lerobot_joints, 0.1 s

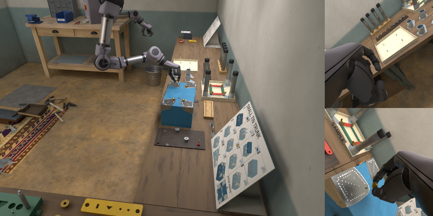R joints -24 8 117 -29 -53 22, 361 -388 990, 9 -39 -91, 96 -20 18, 1, tips 14 36 124, 21 58 126, 5 45 63, -12 42 56, -28 40 51. L joints -6 51 106 64 -56 -21, 462 438 1043, 4 -2 -100, -87 50 -5, 11, tips 16 -28 108, 22 -65 110, 5 -43 74, -11 -40 66, -27 -38 59. Torso joints 637. Base. Camera -221 -1549 1623, 32 77 -55, 92 -38 0
{"right_j1.pos": -24.3, "right_j2.pos": 7.7, "right_j3.pos": 116.5, "right_j4.pos": -29.4, "right_j5.pos": -52.9, "right_j6.pos": 21.8, "right_grip.pos": 1, "right_thumb_x.pos": 14.2, "right_thumb_y.pos": 35.7, "right_thumb_z.pos": 124.1, "right_index_x.pos": 21.4, "right_index_y.pos": 58.1, "right_index_z.pos": 125.7, "right_middle_x.pos": 5.0, "right_middle_y.pos": 44.6, "right_middle_z.pos": 63.1, "right_ring_x.pos": -11.7, "right_ring_y.pos": 42.1, "right_ring_z.pos": 56.3, "right_little_x.pos": -27.6, "right_little_y.pos": 39.7, "right_little_z.pos": 51.3, "left_j1.pos": -5.8, "left_j2.pos": 51.3, "left_j3.pos": 106.0, "left_j4.pos": 64.3, "left_j5.pos": -56.4, "left_j6.pos": -20.9, "left_grip.pos": 12, "left_thumb_x.pos": 15.8, "left_thumb_y.pos": -27.8, "left_thumb_z.pos": 108.4, "left_index_x.pos": 22.5, "left_index_y.pos": -64.8, "left_index_z.pos": 109.9, "left_middle_x.pos": 5.0, "left_middle_y.pos": -43.4, "left_middle_z.pos": 74.1, "left_ring_x.pos": -11.3, "left_ring_y.pos": -40.0, "left_ring_z.pos": 66.1, "left_little_x.pos": -27.1, "left_little_y.pos": -37.6, "left_little_z.pos": 59.3, "t1.pos": 637.0, "forward.pos": 0.0, "left.pos": 0.0, "turn_left.pos": 0.0}

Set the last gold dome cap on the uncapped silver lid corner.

{"right_j1.pos": -24.0, "right_j2.pos": 15.7, "right_j3.pos": 119.7, "right_j4.pos": -13.6, "right_j5.pos": -58.9, "right_j6.pos": 28.8, "right_grip.pos": 0, "right_thumb_x.pos": 15.8, "right_thumb_y.pos": 43.5, "right_thumb_z.pos": 121.9, "right_index_x.pos": 20.4, "right_index_y.pos": 50.8, "right_index_z.pos": 122.2, "right_middle_x.pos": 5.0, "right_middle_y.pos": 44.7, "right_middle_z.pos": 63.1, "right_ring_x.pos": -11.5, "right_ring_y.pos": 41.3, "right_ring_z.pos": 56.9, "right_little_x.pos": -27.4, "right_little_y.pos": 39.8, "right_little_z.pos": 51.2, "left_j1.pos": -5.7, "left_j2.pos": 51.3, "left_j3.pos": 106.0, "left_j4.pos": 64.2, "left_j5.pos": -56.5, "left_j6.pos": -20.9, "left_grip.pos": 12, "left_thumb_x.pos": 15.9, "left_thumb_y.pos": -27.8, "left_thumb_z.pos": 108.4, "left_index_x.pos": 22.2, "left_index_y.pos": -65.5, "left_index_z.pos": 110.2, "left_middle_x.pos": 5.0, "left_middle_y.pos": -43.5, "left_middle_z.pos": 73.6, "left_ring_x.pos": -11.5, "left_ring_y.pos": -40.0, "left_ring_z.pos": 66.2, "left_little_x.pos": -27.3, "left_little_y.pos": -37.6, "left_little_z.pos": 59.3, "t1.pos": 637.0, "forward.pos": 0.0, "left.pos": 0.0, "turn_left.pos": 0.0}
